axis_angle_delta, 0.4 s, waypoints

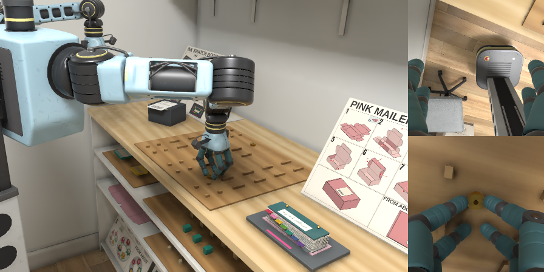R 446 -278 21, 3 0 -100, 10 100 0, 16, tips 19 -16 131, 19 16 131, -19 12 130, -19 -14 130. L 416 223 237, 0 0 -100, 0 -100 0, 112, tips 19 66 131, 19 -66 131, -19 -66 131, -19 66 131. Base. Camera -401 -877 538, 74 56 -36, 62 -79 4

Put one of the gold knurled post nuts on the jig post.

right position: 0.0 0.0 0.7; rotation: 0.39 -0.58 -0.71 0.7; gripper: 0.0; thumb: 0.0 0.2 0.0; index: 0.0 -0.4 -0.1; middle: 0.0 0.0 0.0; ring: 0.0 0.1 -0.1
left position: 0.0 0.0 0.0
base: 0.0 0.0 0.0
